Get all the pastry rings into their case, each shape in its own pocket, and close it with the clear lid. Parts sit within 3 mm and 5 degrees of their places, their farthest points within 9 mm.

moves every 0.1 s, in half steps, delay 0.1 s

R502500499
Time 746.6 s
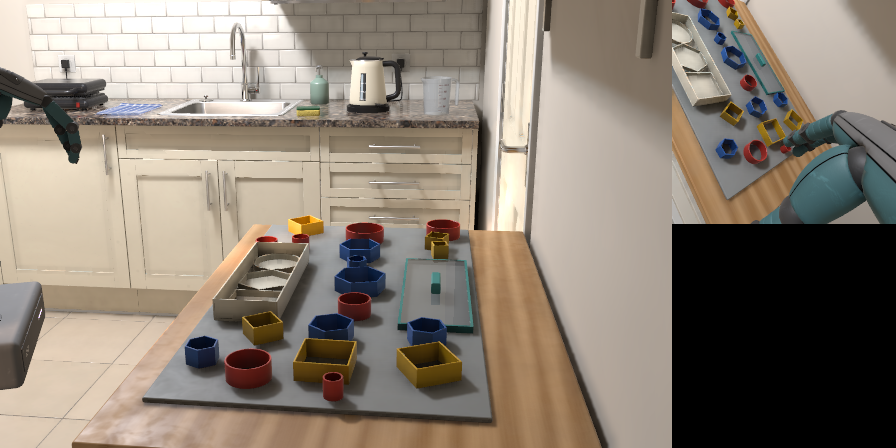C516 R407542470500600500597500524080t513490603i518589604m503590605e341518522

B502502498
B508509491
B517518482
B527528473
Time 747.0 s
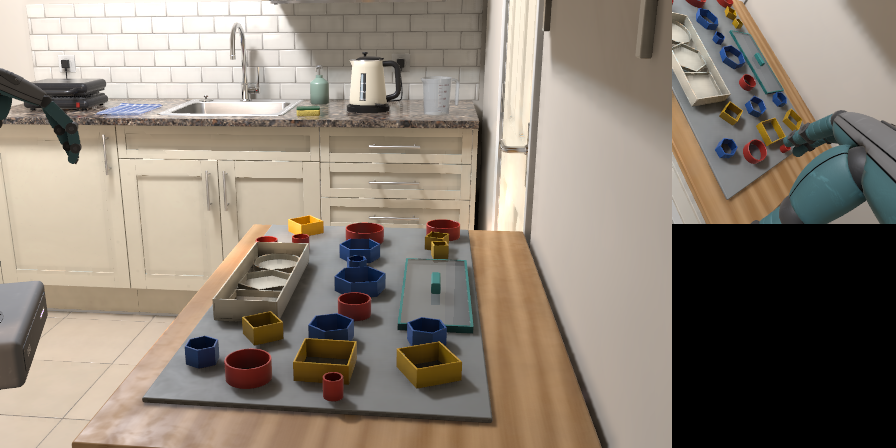C516 R407542470500600500597500522080t513490603i518589604m503590605e341518524

B535535465
B542541459
B546546454
B549549451
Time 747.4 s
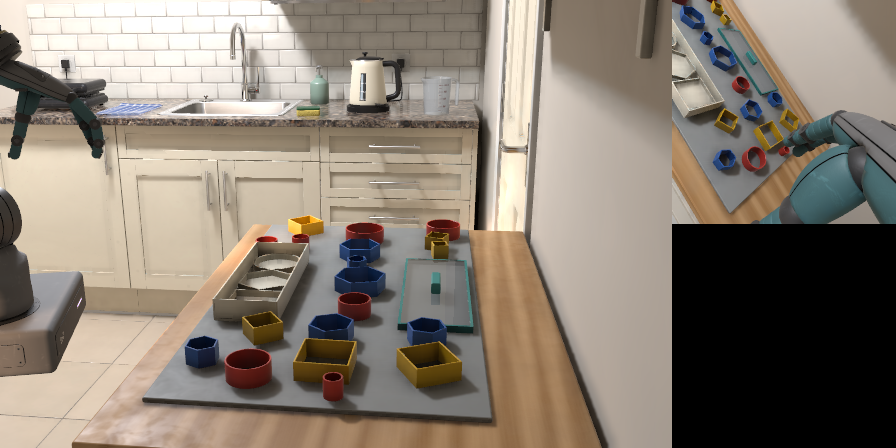C516 R413542482500600500599500511080t513490603i518589604m503590605e355518543

B551550449
B550549450
B547546452
B542542457
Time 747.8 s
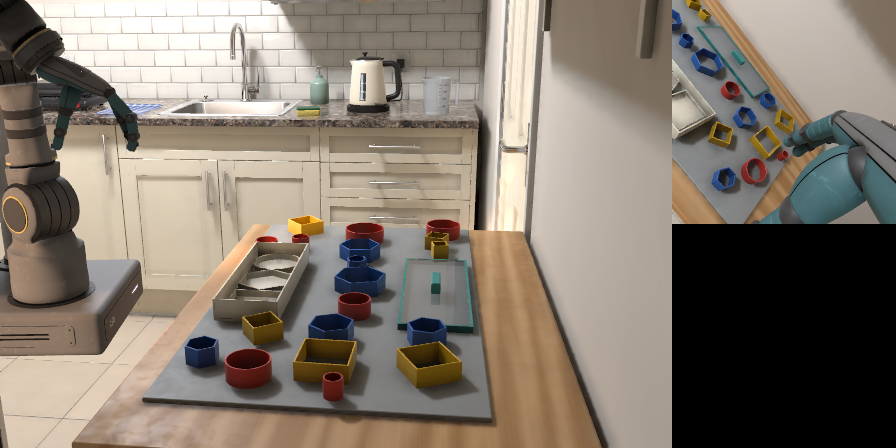C516 R421542493500600500600500499080t513490603i518589604m503590605e368518558

B537536463
B529529471
B520521479
B510511489
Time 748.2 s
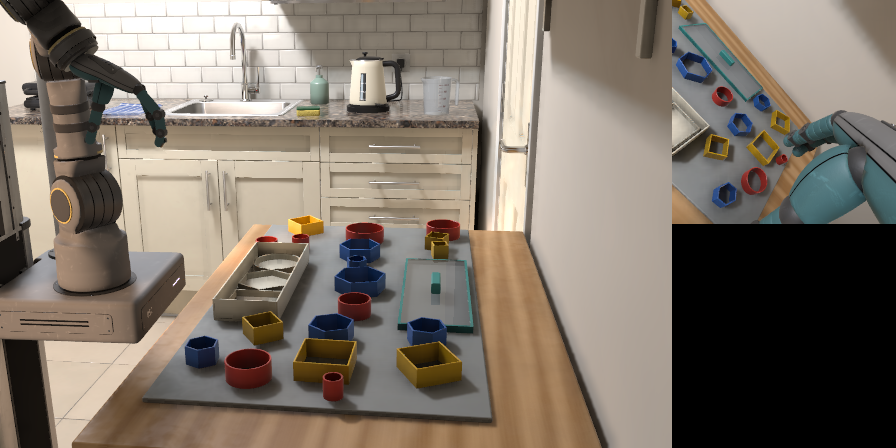C516 R428542500500600500599500489080t513490603i518589604m503590605e382518571

hold
hold
hold
hold
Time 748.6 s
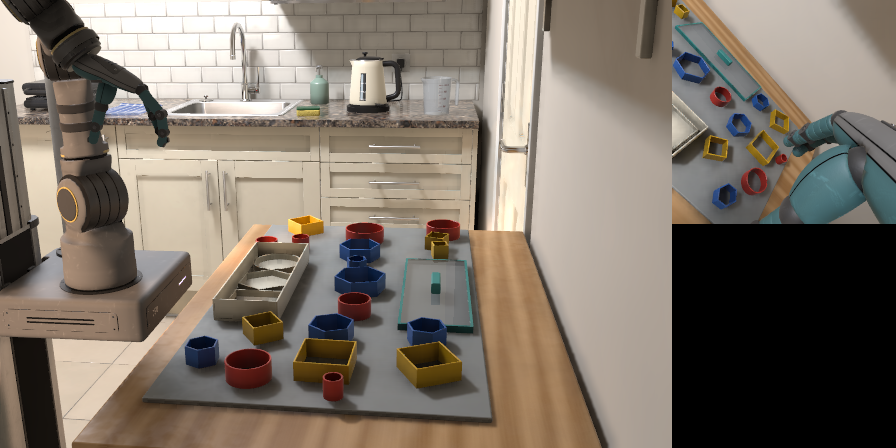C516 R428542500500600500599500488080t513490603i518589604m503590605e385518573

hold
hold
E503500
E521502
E551506
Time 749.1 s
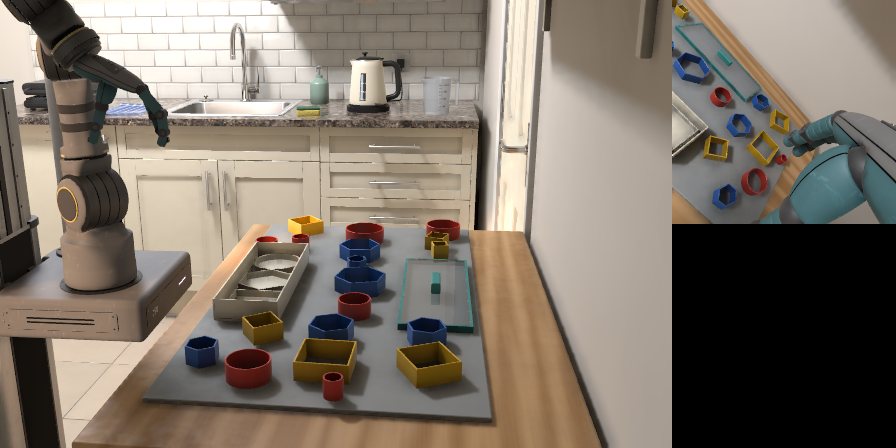C516 R428542501500600500599500488080t513490603i518589604m503590605e385518573

E584509
E604511
E603511
E579509
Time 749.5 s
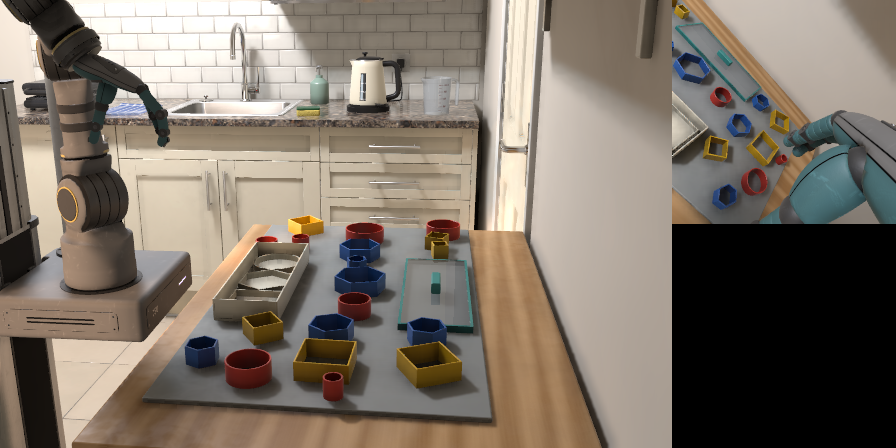C516 R428542501500600500599500488080t513490603i518589604m503590605e385518573

hold
hold
hold
hold
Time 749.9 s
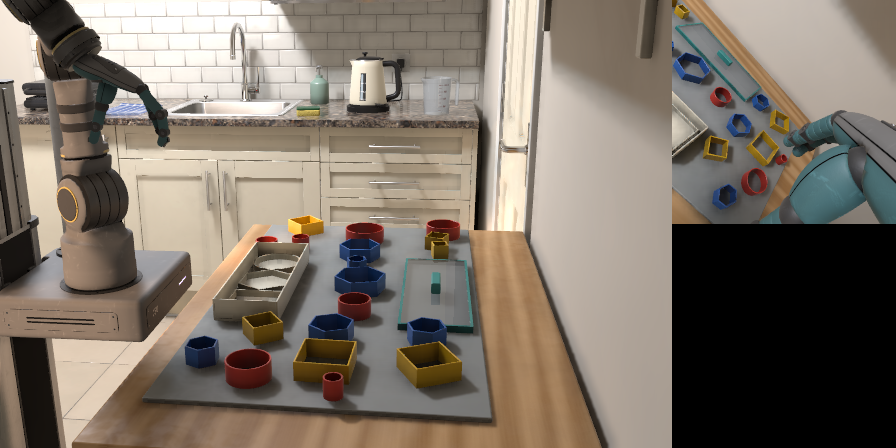C516 R428542501500600500599500488080t513490603i518589604m503590605e385518573

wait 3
R504500498
R513506494499502506500
R530514484498504514500
R555526471495508527500
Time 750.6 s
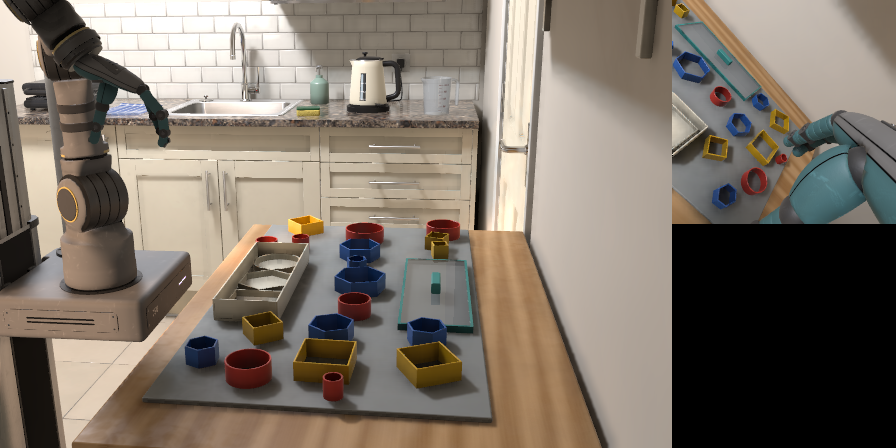C516 R429542500499600500599501488080t513490603i518589604m503590605e385518573

R582542458492510537500
R608558445487512544500e578514442
R633576434483514544500e590524429
R652594427481514541500e594538414
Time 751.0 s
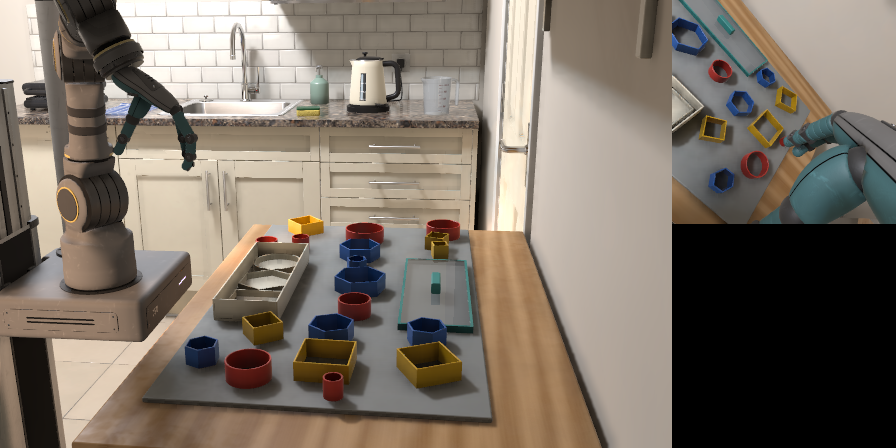C516 R440549494480598496597519482080t513490603i518589604m503590605e393519568

R670610423480514531500e595554404
R680622424480514517500e590570396
R681626428482516500500e582584393
R673624429488520483500e568594395
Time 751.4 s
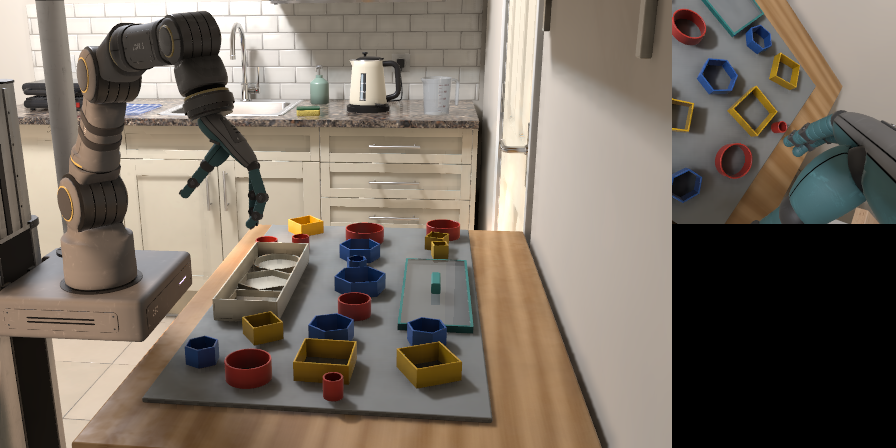C516 R464565482463592489590533473080t513490603i518589604m503590605e408526554

R657616431494524468500e555600401
R635602429499530460500e539602409
R606588427504534453500e525598420
R578572426508536453500e514590432
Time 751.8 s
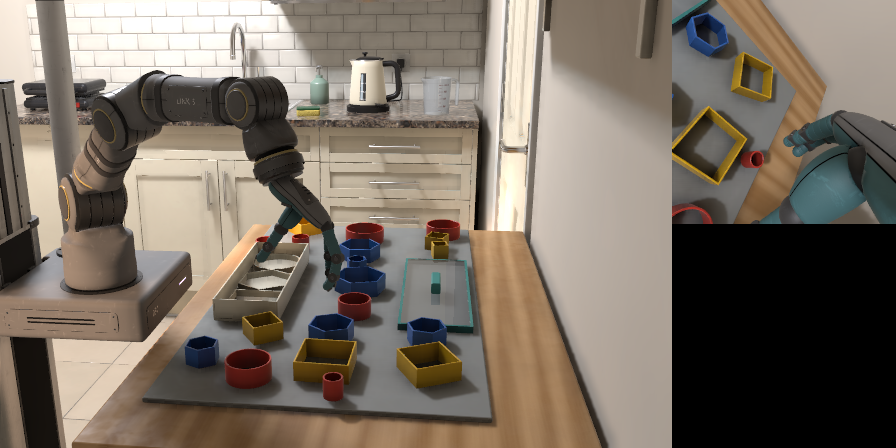C516 R490584471477597491589518458080t513490603i518589604m503590605e419544535

R552558429511536456500e506580447
R531544438510532463500e501562458
R516530452509524473500e499546474
R507516471504516483500e496524482
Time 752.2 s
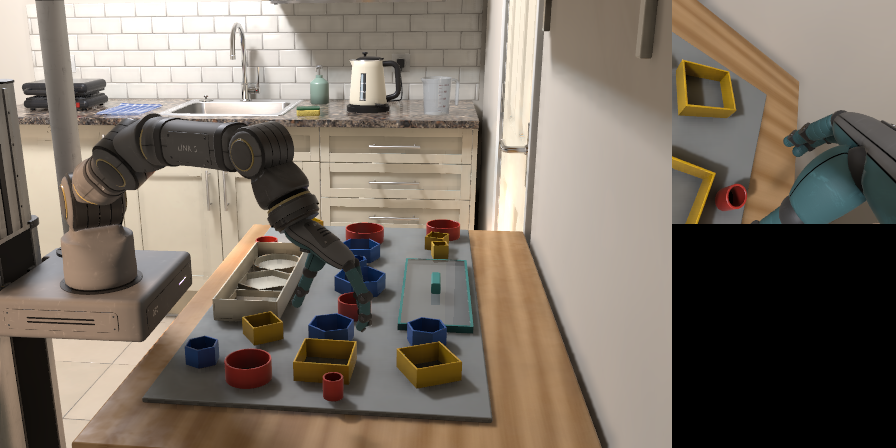C516 R497592462495600498584504445080t513490603i518589604m503590605e420554529

hold
R501502494
hold
hold
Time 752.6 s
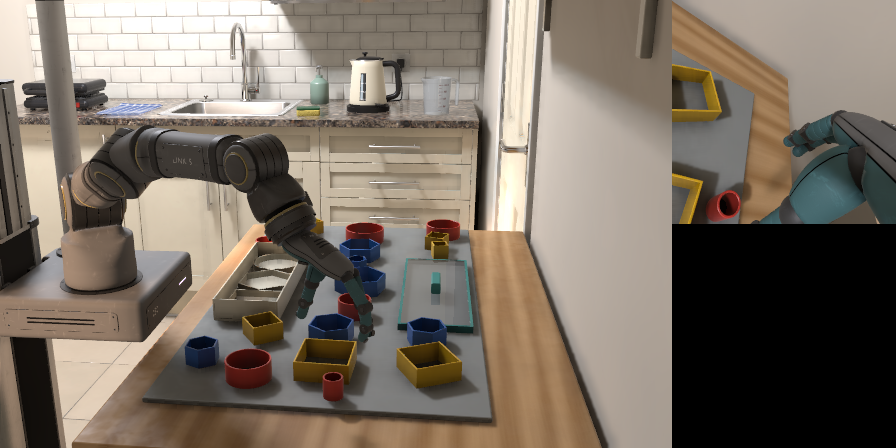C516 R498593459500600500581500441080t513490603i518589604m503590605e420557527

hold
R500500502
R500508502t500506501i500494501m500494500
R500516502t500511501i500489501m500488500
R500524500t500511501i500488501m500488500
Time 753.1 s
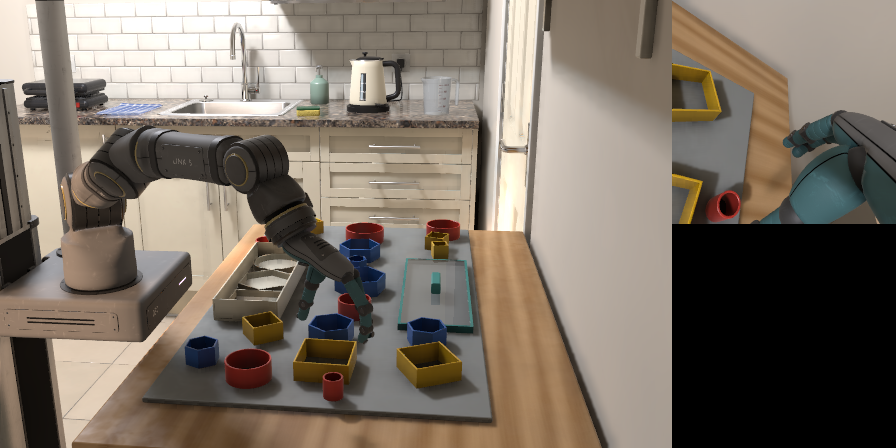C516 R498594459500600500581500441080t513492604i518586605m503587605e419557527

R500528500t500512500i500489500m500488500
R500528500t500511500i500489500m500488500
R500530500t500512500i500489500m500488500
R500528500t500502500i500497500m500495500
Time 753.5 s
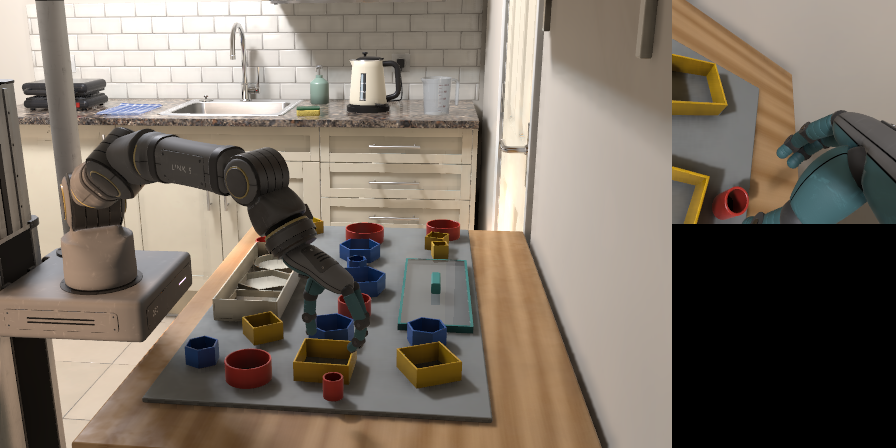C516 R498598459500600500581500441052t513506605i518571606m503572605e418556526

R500530500502500500500t500511499i500495499m500497499
R500530500t500501500i500498500m500498500
R500530500t500504500i500495500m500496500
R500528500t500505500i500496500m500498500
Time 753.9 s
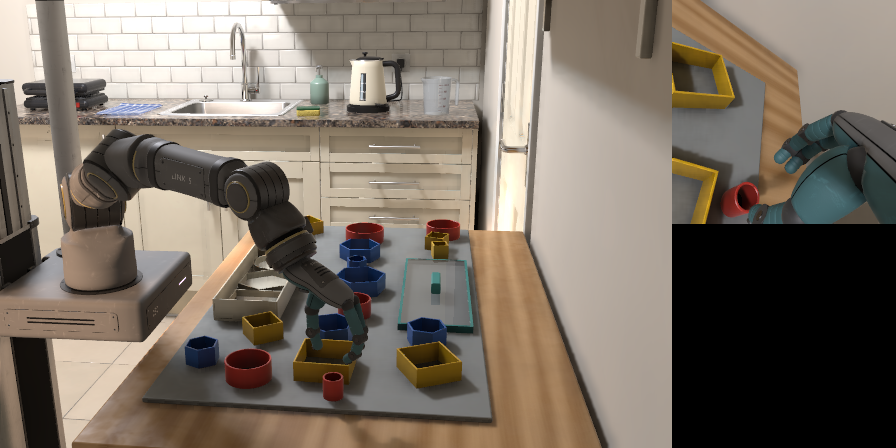C516 R498603459500600500581500441039t513513604i518565605m504566605e417557526

R500528500t501520496i500487498m500493499
R500530500t500502500i500498500m500499500
R500534500t500497500i500502500
R500536500i500506501
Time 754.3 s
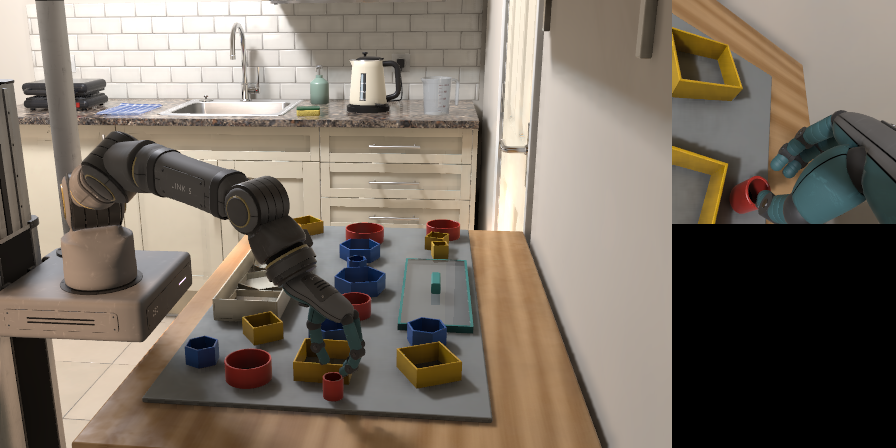C516 R498607459500600501581500441024t513523603i518558605m504562605e417558525

R500534500
R500530500
R500522500
R500514500
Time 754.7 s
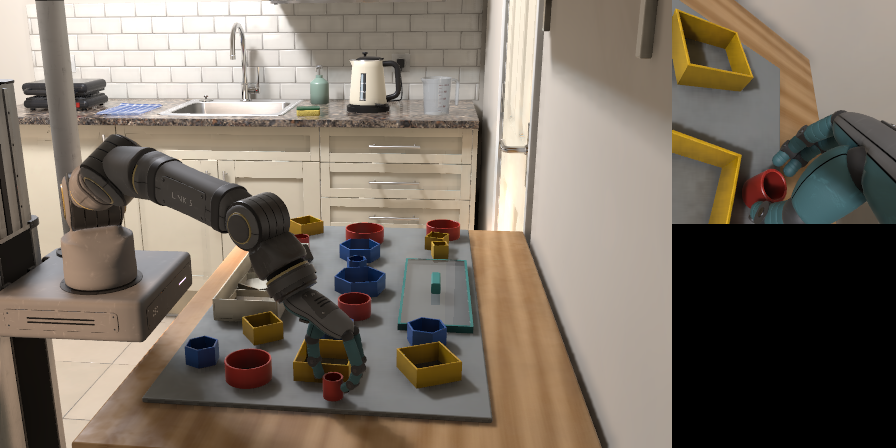C516 R498612459500600501581500441034t513516604i518563605m504563605e417559524

hold
hold
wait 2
Rt500504500i500495500m500495500
hold
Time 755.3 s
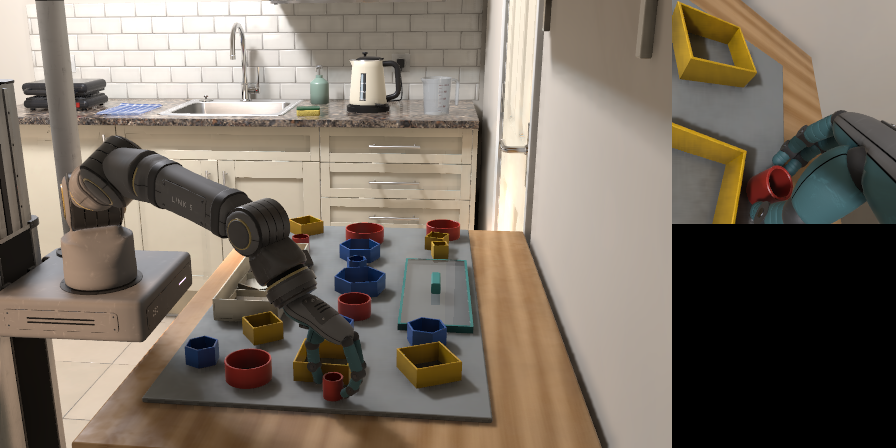C516 R498613459500600501581500441034t513516604i518563605m504563605e417559524

Rt500504500i500495500
Rt500504500i500495500m500495500
Rm500496500
Rt500503500
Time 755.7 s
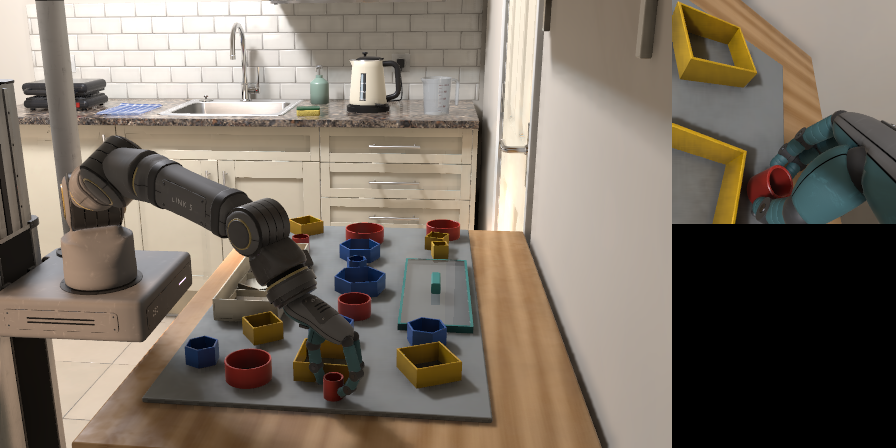C516 R498613459500600501581500441025t513520604i518557605m504558605e417559524

Rt500501500m500501500
Rt500504499i500496499m500500499
R500486500t500503499
R500460500t500504499m500498500
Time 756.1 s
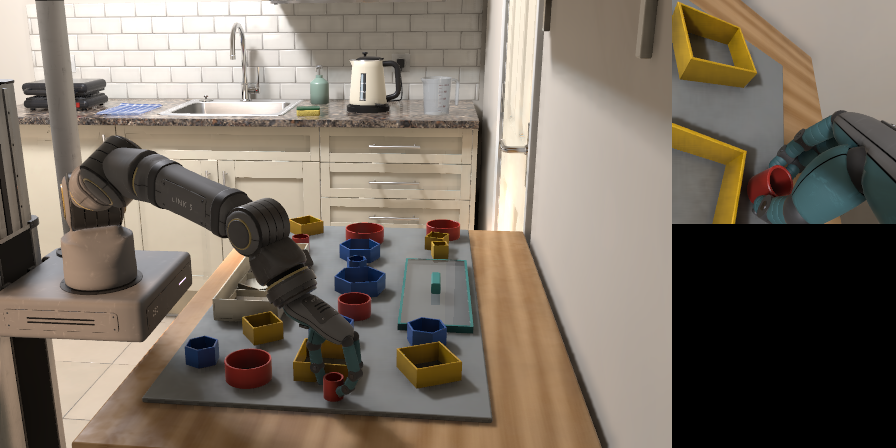C516 R498613459500600501581500441022t513521604i518556606m504556605e417559524

R498434514500492500500i500496499
R493418539500480498500
R483426573500466500500t501505500
R474448606500456500500t501505499i499496499
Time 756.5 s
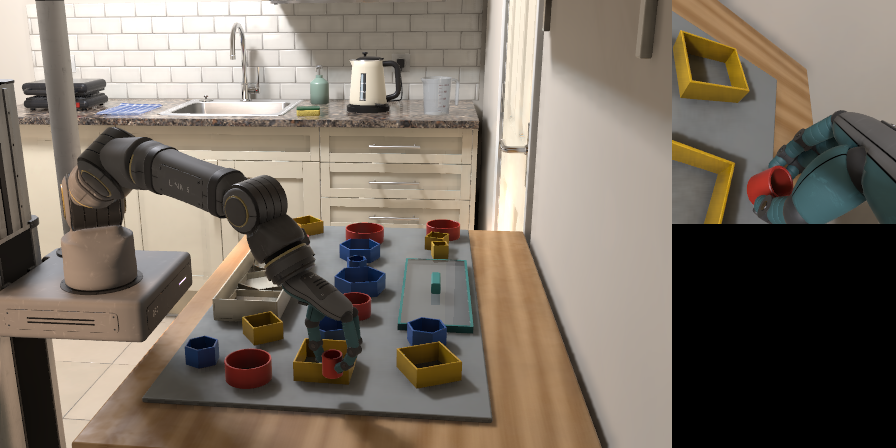C516 R497603463500600500585500447021t513521604i518555605m504555605e413553526

R469472629500450500500t501506499i499495499
R467488643500446500500t501506499m500498500e412430521
R465496647500446500500t501507498i500494498m500498499e416444522
R466498649500446500500
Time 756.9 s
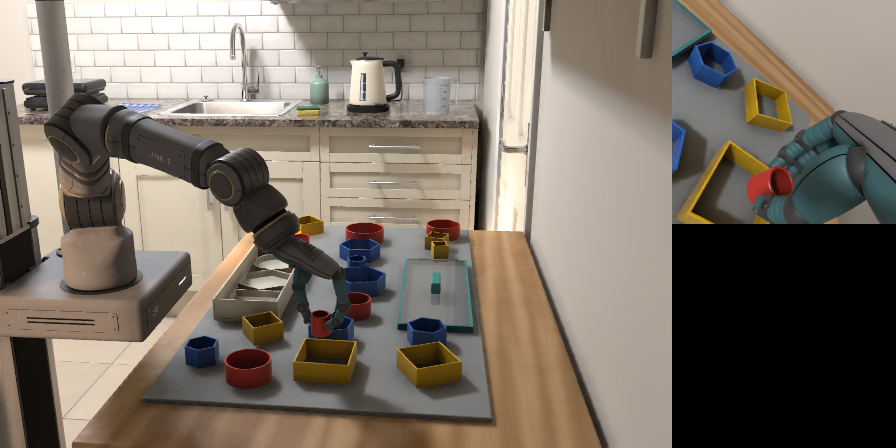C516 R493599480501600500595500468020t513522604i517555606m503555605e404544528

R466500649502446500500t501509498i500493498m500497499
R468500649502444502500
R468500649502444502500
R468500649502444502500
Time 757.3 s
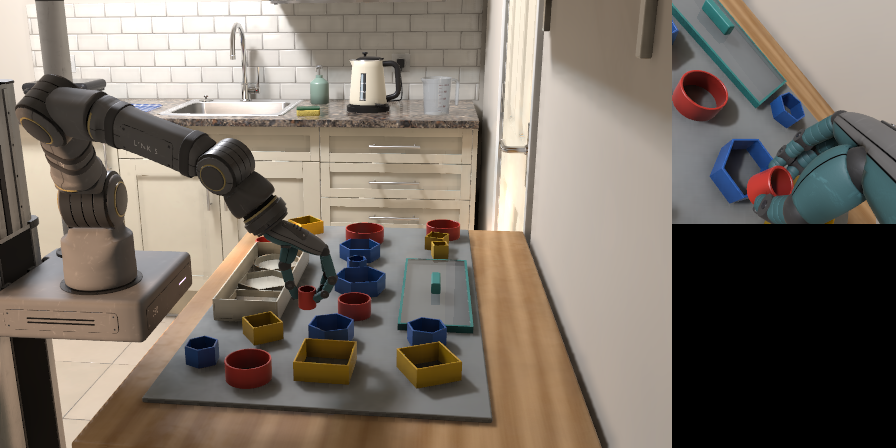C516 R487599505500600500600500499020t513522604i518555605m503554605e390536533

R466500649502446500500
R465500647502446500500e455494507
R465500647502446500500e460498505
R465498647500446500500e466502500
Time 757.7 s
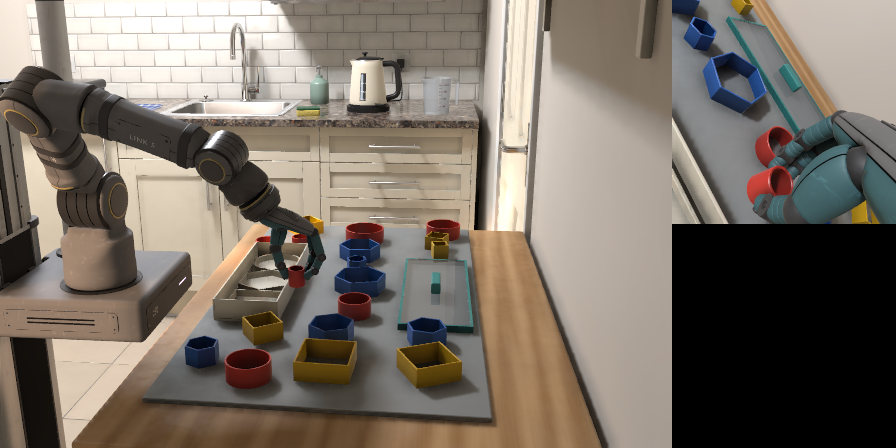C516 R483599525500600500597500523020t513522604i518555605m503554605e385534535

R465498647500446500500
R465498647500446500500
R467500647502446502500
R467500647502446502500
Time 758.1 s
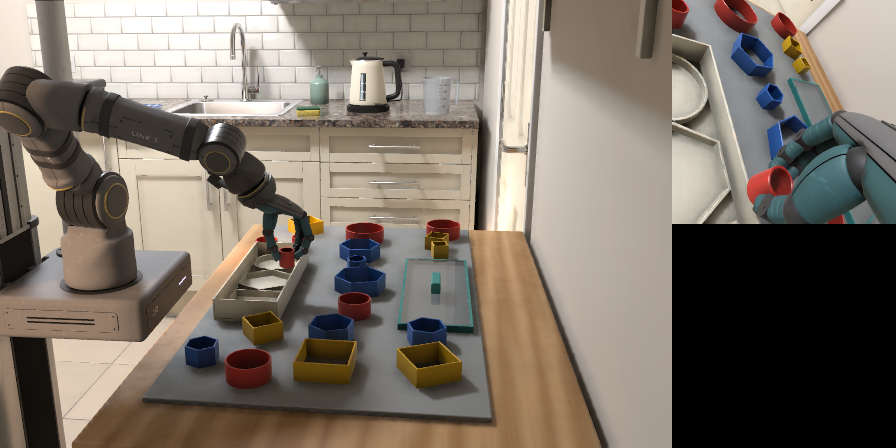C516 R477599547500600500587500549020t513522604i518555605m503554605e380534535

R469500641502446502500
R470502633502450500500
R473510610502458500500
R480518585500466500500
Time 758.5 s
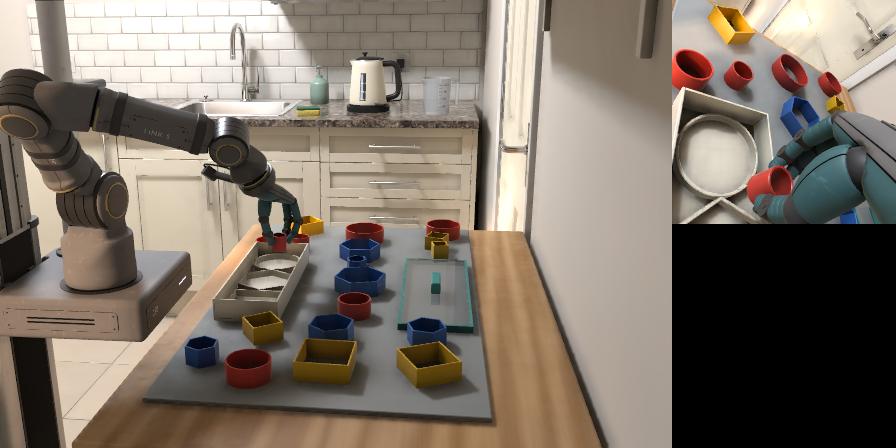C516 R472600570500600500568500573020t513522604i518555605m503554605e382535534

R486520554500476500500
hold
R497508512
hold
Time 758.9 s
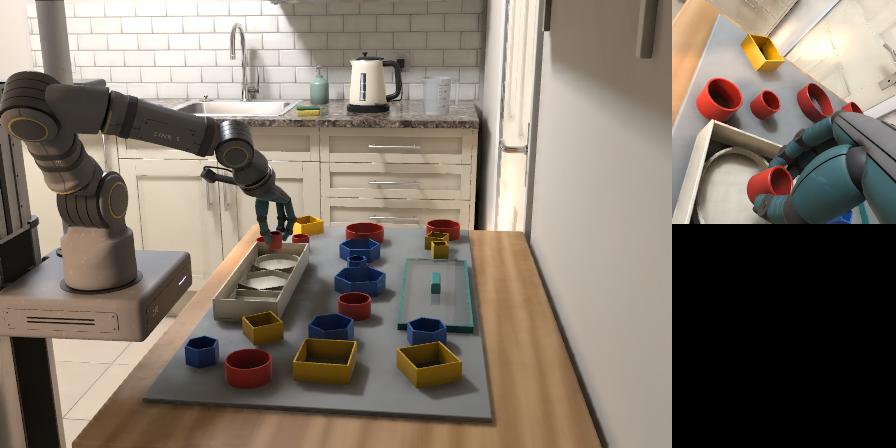C516 R470602577500600500561500579020t513522604i518555605m503554605e384536533

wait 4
R502500498
hold
hold
hold
R504500502500500498500
R505504505497500494500
R505512505
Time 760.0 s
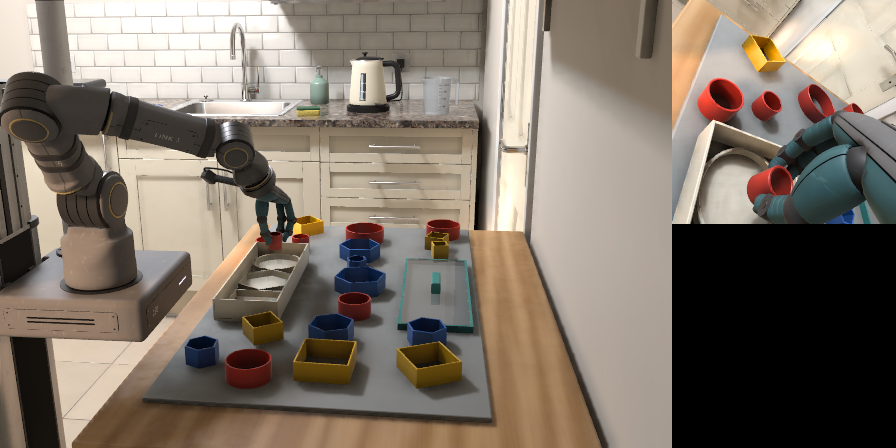C516 R470602577500600500560500580020t513522604i518555605m503554605e384536533

R503522506497500494500
R502530502
R500536502
R500536500
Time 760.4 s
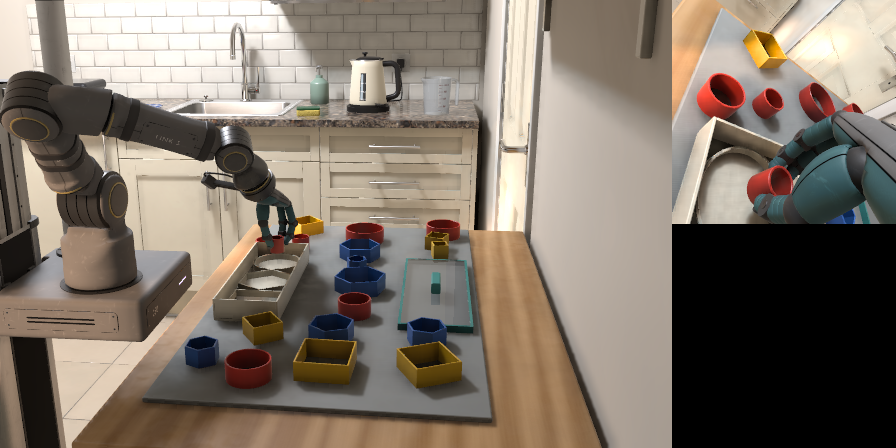C516 R471606578503600499561499580020t513522604i518555605m503554605e385536533

R500536500
R500528500
R500522500
R502512500
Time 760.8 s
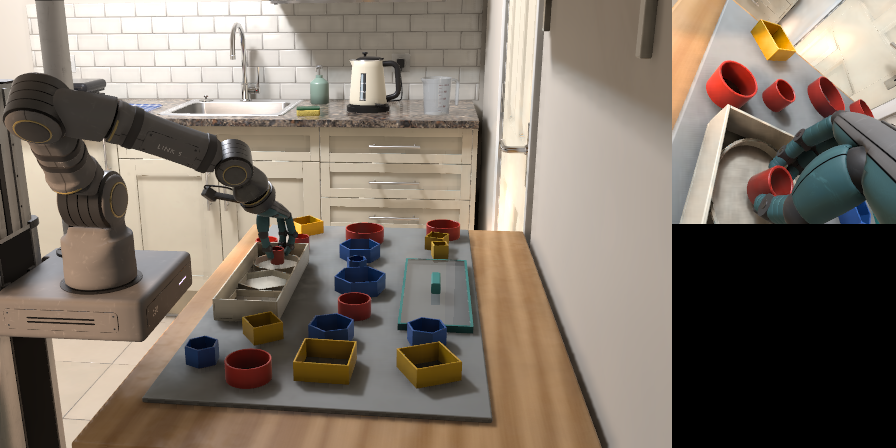C516 R471611578503600499560499580020t513522604i518555605m503554605e387536532

hold
hold
hold
hold
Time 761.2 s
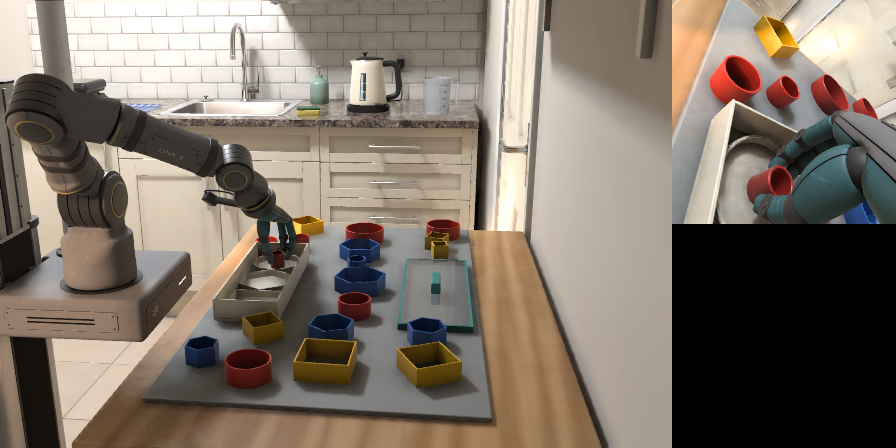C516 R471612578503600499560499580020t513522604i518555605m503554605e387536532

R500500500500502500500t500504499i500497499m500498499
Rt500501500i500499500m500499500
Rt500499500i500501500m500501500
Rt500498500i500502500m500502500
R502496500t500498500i500503500m500503500
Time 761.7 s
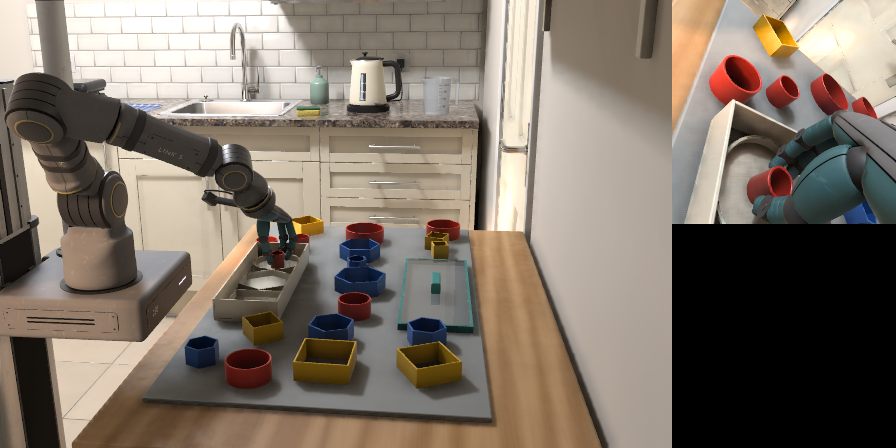C516 R471612578503600499561499579023t513520604i518556605m503555605e387536532

R502490500t500497500i500503500m500503500
R502470498t500492500i500509500m500510500
R502454504t500492500i500510500m500511500
R510446531500504502500
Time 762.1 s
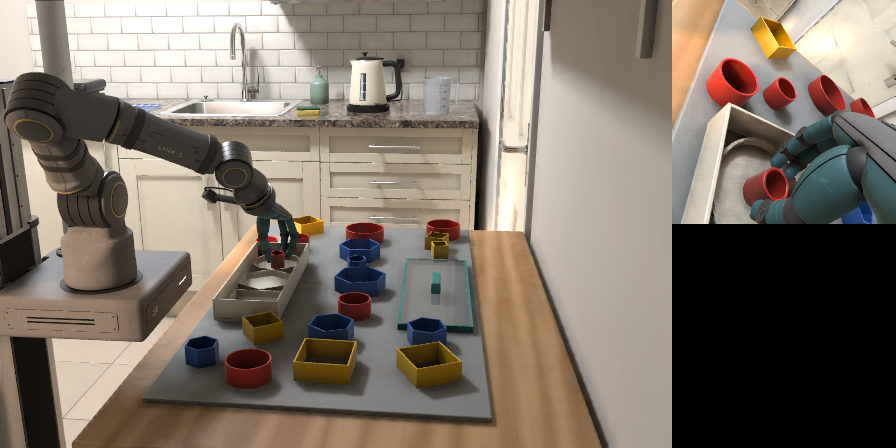C516 R471609578503600499561499579036t513514604i518564605m503563605e386536533

R522452566502510502500
R534466599502514504500
R540482618502516504500
R540494618502516504500
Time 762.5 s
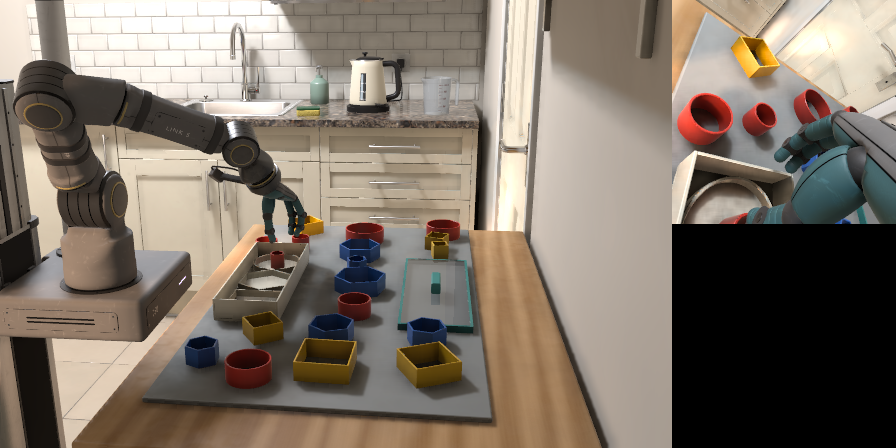C516 R475603590502600499566500575044t512511604i518568605m503568605e391530540

R537502610502516502500
R531512587
R522518564502510500500
R512516537
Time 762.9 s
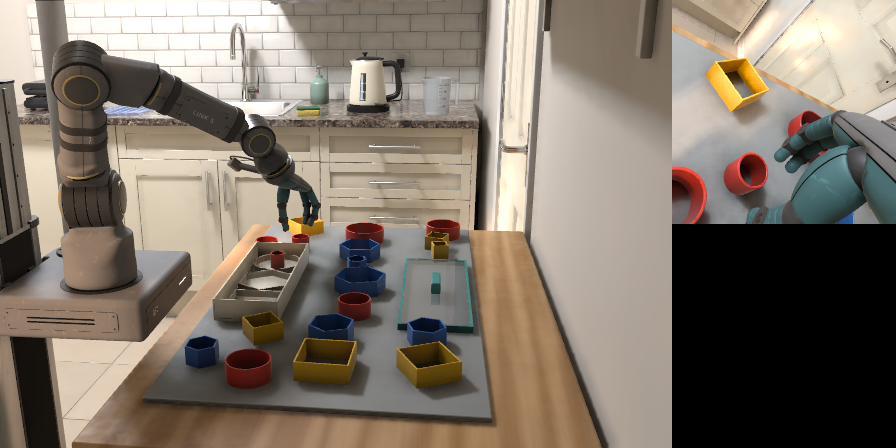C516 R480604605500600500571500571044t513511604i518568605m503568605e400525551

hold
hold
hold
hold
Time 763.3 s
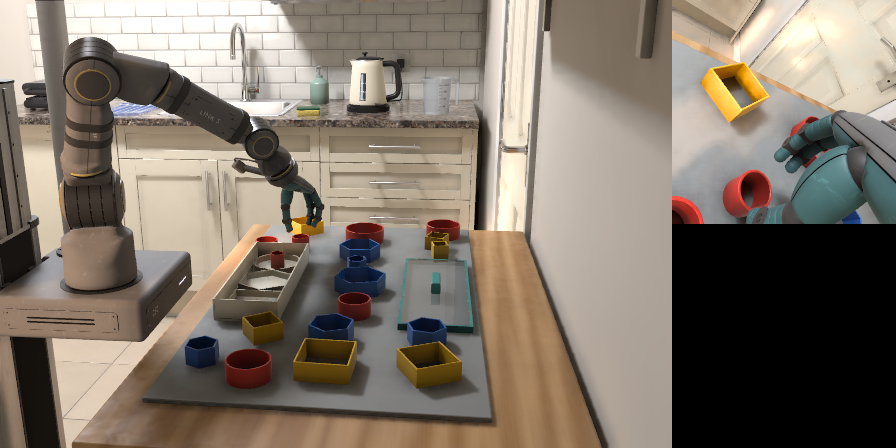C516 R481605607500600500572500570044t513511604i518568605m503568605e402524553

R502514500
R502526500
R502538500500502502500
R500540500
R500536500
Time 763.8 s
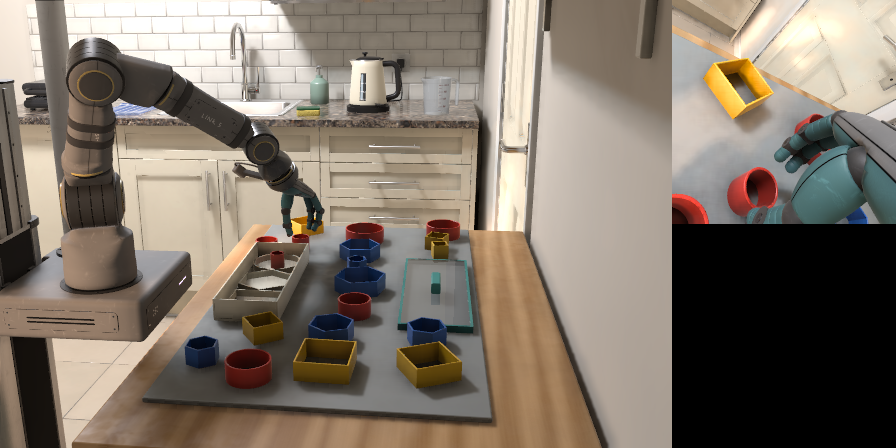C516 R481609607500600500572500569044t513511604i518568605m503568605e404525553

R500528500500500500500
hold
hold
hold
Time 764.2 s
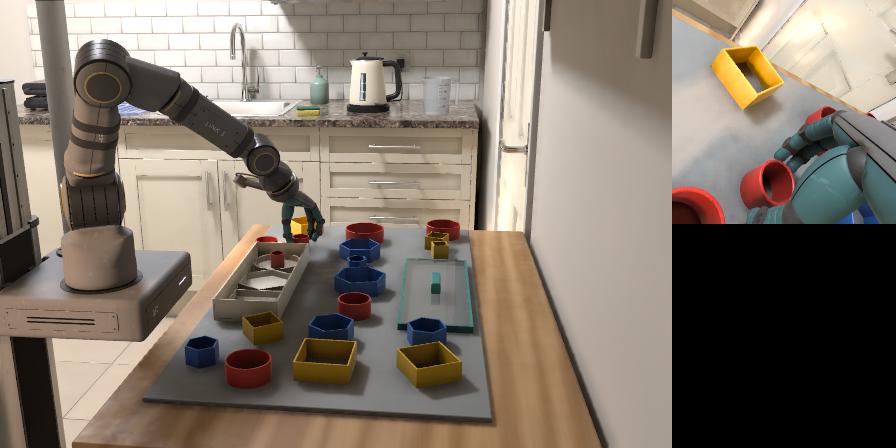C516 R481613607500600500572500569044t513511604i518568605m503568605e406525553

hold
Rt500504500i500497500m500497500
Rt500506500i500495500m500495500
hold
Rt500505500i500495500m500495500
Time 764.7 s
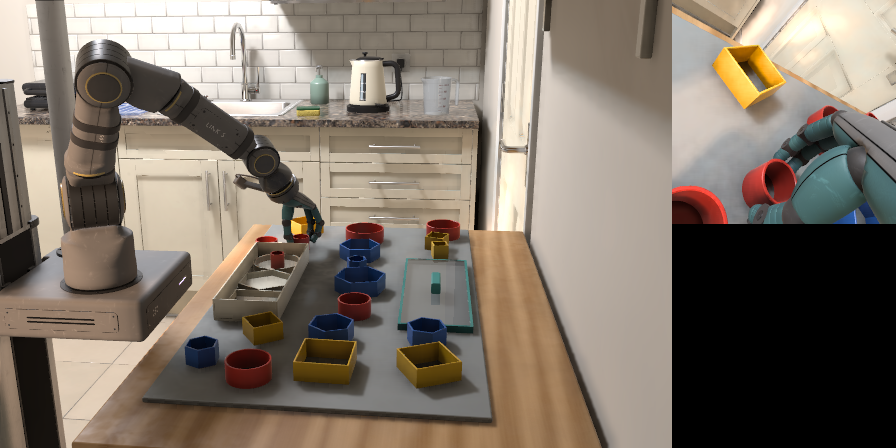C516 R481613607500600500572500569035t513516604i518564605m503564605e406525553

Rt500501500i500498500m500498500
Rt500503500i500497500
Rt501506499i499496499m500499499
Rt500504500i500498500
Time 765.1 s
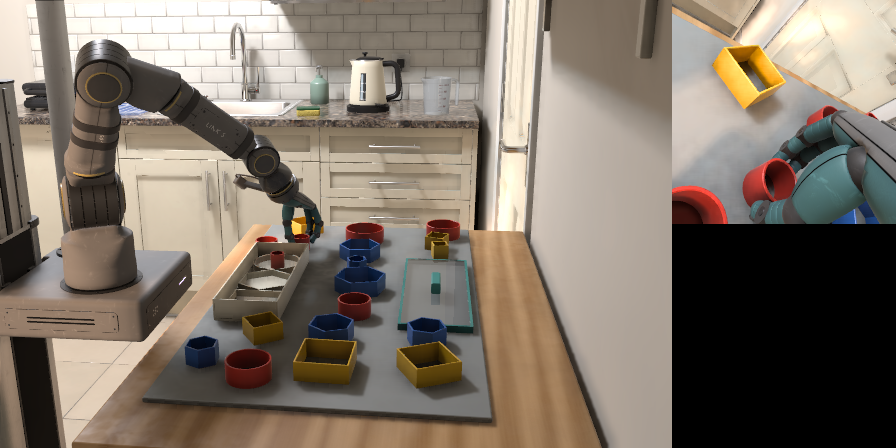C516 R481613607500600500572500569031t513518604i518562605m503562605e406525553

R500496500i500497500m500499500
R500476500
R499450494t500504499i500496499m500499500
R493428475t501505499
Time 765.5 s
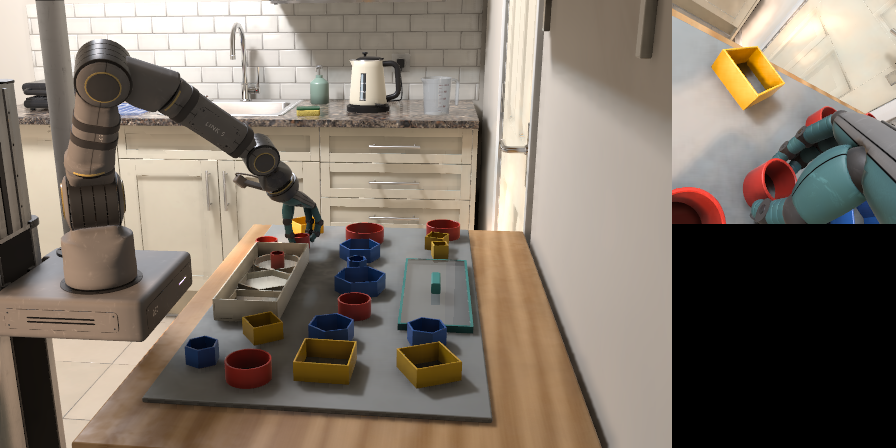C516 R481611607500600500572500569030t512518605i518561606m503561605e405525553

R483418446t501506499i499495499m500497500
R473436411500498500500t501507499
R464458383i500494499
R460484372t501508498i500494499
